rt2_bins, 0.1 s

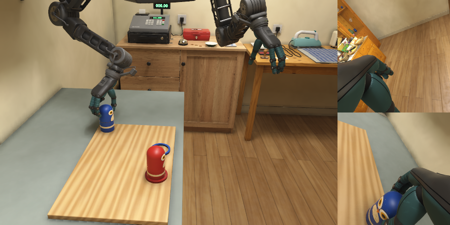R 168 -360 904, 0 1 -100, 22 -98 -1, 52, tips 16 13 125, 24 79 126, 7 79 125, -10 43 56. L 490 146 1104, 0 0 -100, -100 0 0, 96, tips 15 12 123, 21 -106 124, 4 -106 125, -13 -107 122. Base. Camera 1116 -647 1405, -75 47 -47, 52 85 1

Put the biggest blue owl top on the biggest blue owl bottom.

0 128 128 129 128 128 128 119 128 124 128 128 130 128 128 130 128 128 128 128 128 128 128 128 128 128 0 128 128 128 128 128 128 128 128 128 128 128 128 128 128 128
